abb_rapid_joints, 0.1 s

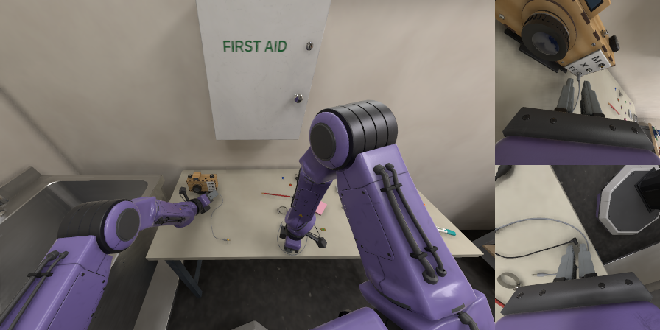R joints 134 -3 -3 129 46 -7 -98, 355 -259 16, 0 0 -100, -83 56 0, 11. L joints 102 -12 7 71 -53 42 -125, 679 -8 42, 67 -60 -44, -20 -71 67, 18. Torso joints 761. Base. Head -16 41. Camera 132 -24 686, 73 -21 -65, -28 -96 0
T_ROB_R: MoveAbsJ [133.7,-3.0,-3.3,129.4,46.2,-7.3,-98.1], vmax, fine, tool0;
T_ROB_R: g_MoveTo 11.4;
T_ROB_L: MoveAbsJ [101.6,-11.9,7.2,70.7,-53.0,42.1,-124.6], vmax, fine, tool0;
T_ROB_L: g_MoveTo 17.9;
Set_torso [761.2];
Set_base [0.0,0.0,0.0];
Set_head [-16.3,40.8];

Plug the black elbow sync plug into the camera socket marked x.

T_ROB_R: MoveAbsJ [132.6,-2.4,-3.2,128.8,46.3,-6.3,-98.2], vmax, fine, tool0;
T_ROB_L: MoveAbsJ [104.8,-10.7,8.5,78.2,-50.9,45.5,-130.6], vmax, fine, tool0;
T_ROB_L: g_MoveTo 19.7;
Set_base [0.1,0.0,0.0];
